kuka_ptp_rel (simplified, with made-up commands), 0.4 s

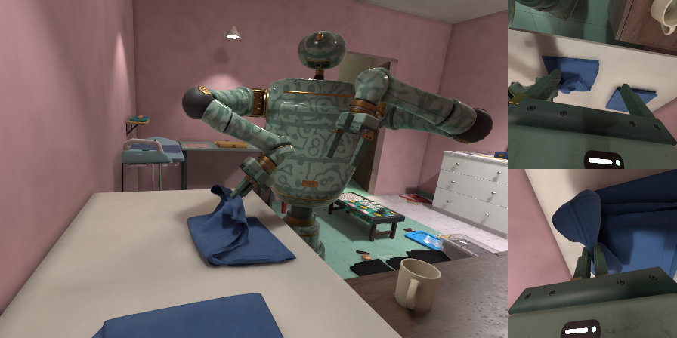R joints 95 29 -124 136 116 -143 140, 334 -248 957, 33 -61 -72, -35 63 -69, 8. L joints 88 30 -69 123 123 -111 56, 380 41 1113, 11 -29 -95, 94 33 1, 110. Torso joints 368. Base. Camera 1103 -141 1227, -97 -7 -22, -9 99 7

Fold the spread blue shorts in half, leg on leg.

R: PTP_REL {A1 -1.56, A2 -9.64, A3 -5.09, A4 -4.18, A5 1.25, A6 1.06, A7 7.03}
R: GRIP(6.5)
L: PTP_REL {A1 -0.05, A2 0.02, A3 0.01, A4 0.01, A5 -0.04, A6 0.01, A7 -0.03}
